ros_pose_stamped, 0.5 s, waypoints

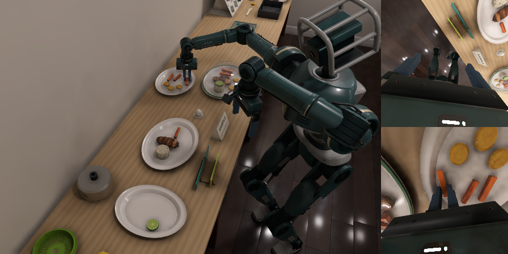R 369 -611 21, -1 0 -100, 93 -36 -1, 14. L 407 88 316, 0 0 -100, 0 -100 0, 110. Base. Camera 839 765 1039, -24 -68 -69, -94 33 0
right_pose: {position: {x: 0.3686, y: -0.6109, z: 0.0206}, orientation: {x: -0.825, y: -0.566, z: 0.006, w: 0.002}}
right_gripper: {position: 0.0139}
left_pose: {position: {x: 0.4073, y: 0.0876, z: 0.3164}, orientation: {x: 1.000, y: 0.000, z: 0.000, w: 0.000}}
left_gripper: {position: 0.1100}
base: {forward: 0.0000, left: 0.0000, turn_left: 0.000}

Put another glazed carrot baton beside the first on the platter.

right_pose: {position: {x: 0.3735, y: -0.6031, z: 0.0447}, orientation: {x: -0.826, y: -0.564, z: 0.005, w: 0.002}}
right_gripper: {position: 0.0102}
left_pose: {position: {x: 0.4073, y: 0.0875, z: 0.3165}, orientation: {x: 1.000, y: 0.000, z: 0.000, w: 0.000}}
